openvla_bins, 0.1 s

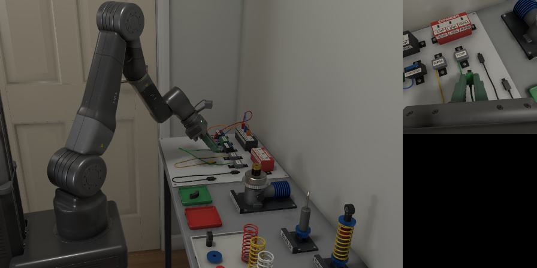R 47 48 1425, 61 75 26, -7 39 -92, 13. Base. Camera 1503, 2 -92 -39

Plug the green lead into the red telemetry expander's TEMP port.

136 123 130 131 140 146 0 128 128 128
